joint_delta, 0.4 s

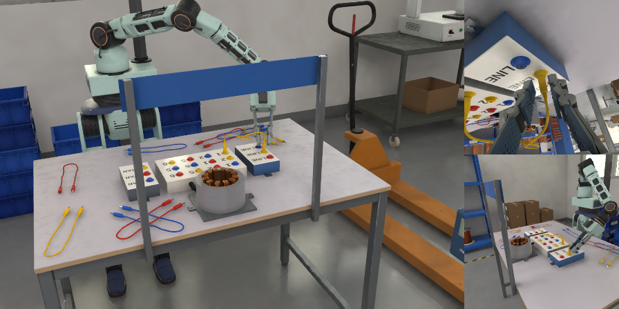R joints -44 72 27 69 97 -66 -51, 523 448 885, 64 -26 -73, 37 93 0, 24. Torso joints 451. Base. Camera 1983 -203 1546, -86 31 -41, 35 94 -3

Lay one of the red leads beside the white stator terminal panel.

R485423530560532453507494 B500500500
